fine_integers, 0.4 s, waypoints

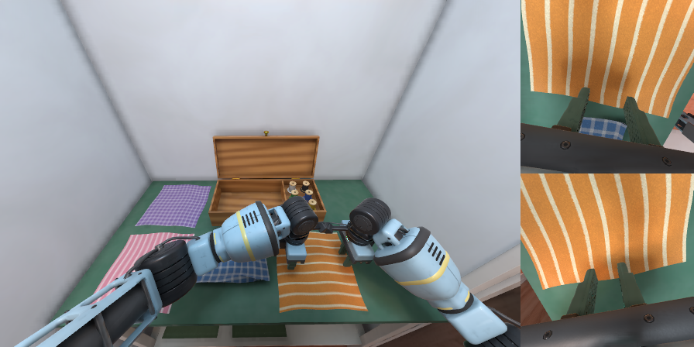R 424 -272 55, 0 -1 -100, 100 1 0, 28. L 423 -95 59, 0 0 -100, -100 0 0, 47. Base. Head 0 38. Camera 152 0 609, 79 0 -62, 0 -100 0
42402,-27207,5496,22136,22285,-106,2822,42349,-9480,5855,22220,-22200,-89,4674,0,0,0,-18,6633

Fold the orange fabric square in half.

42533,-27507,1717,22175,22347,-36,4588,42551,-9273,1864,22259,-22246,3,4674,-7,-8,-5,-38,6629
